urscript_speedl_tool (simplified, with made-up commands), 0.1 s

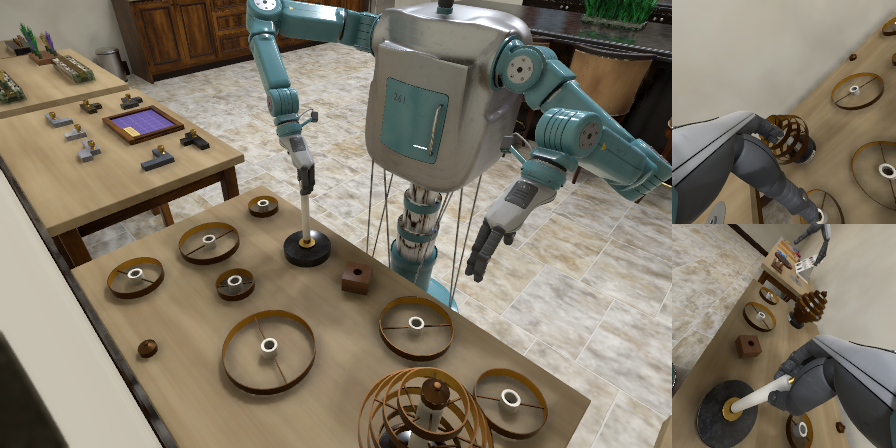R -79 557 882, 0 100 0, 38 1 -93, 14, tips 15 30 124, 21 60 125, 4 59 125. L 267 446 498, 0 100 0, 73 0 69, 96, tips 15 12 123, 21 -106 124, 4 -106 125. Base. Camera 1542, 0 61 79, 100 -1 0

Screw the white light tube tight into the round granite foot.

right: speedl(in_tool([0.014, -0.006, 0.000, 0.07, 0.04, 1.22]), a=5)
right: rq_move(255)
right: set_thumb([0.000, 0.000, 0.000])
right: set_index([0.000, 0.000, 0.000])
right: set_middle([0.000, 0.000, 0.000])
left: speedl(in_tool([0.000, 0.000, 0.000, 0.00, 0.00, 0.00]), a=5)
left: rq_move(0)
left: set_thumb([0.000, 0.000, 0.000])
left: set_index([0.000, 0.000, 0.000])
left: set_middle([0.000, 0.000, 0.000])
set_base([0.000, 0.000, 0.00])
